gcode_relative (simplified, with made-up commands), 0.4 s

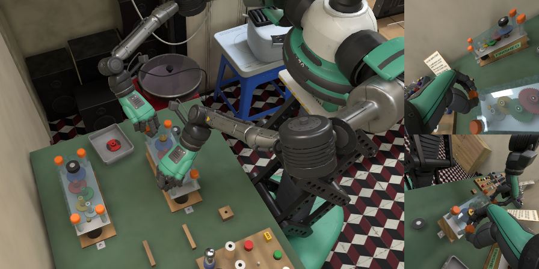R 493 -169 144, 0 -1 -100, -39 92 -1, 14, tips 14 33 123, 24 62 125, 6 63 124, -10 43 56, -22 42 51. L 491 35 143, 0 0 -100, -95 -30 0, 14, tips 17 -33 124, 23 -61 125, 5 -63 124, -10 -43 56, -22 -42 51. Base. Camera 664 627 1085, -26 -58 -77, -91 41 0

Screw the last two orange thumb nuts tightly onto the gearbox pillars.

T1 G91 G1 X-1.5 Y1.1 Z-0.1 A0.3 B0.2 C-39.4 S0.0
T2 G91 G1 X-1.2 Y1.3 Z0.2 A0.0 B0.4 C-42.6 S0.0
T2 M100 (thumb) -1.1 1.3 0.2
T2 M100 (index) 0.9 -0.8 -0.1
T2 M100 (middle) 0.4 -1.9 0.4
